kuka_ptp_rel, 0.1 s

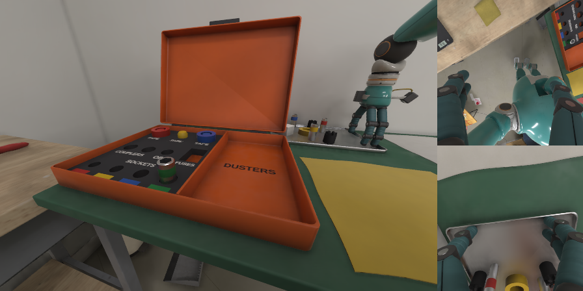R joints 37 122 -80 86 133 -52 -154, 193 -705 920, 0 -1 -100, -43 90 -1, 108, tips 0 -63 145, 12 62 146, -12 62 146. L joints -5 147 56 84 -32 113 -47, 290 234 1352, 0 0 -100, 0 -100 0, 126, tips 0 75 145, 12 -74 147, -12 -74 147. Torso joints 480. Base. Head -43 23. Camera 176 -63 1071, 67 -63 -39, -68 -73 0

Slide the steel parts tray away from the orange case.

R: PTP_REL {A1 0.06, A2 0.19, A3 -0.92, A4 -0.37, A5 0.88, A6 0.21, A7 -1.28}
R: GRIP(108.3)
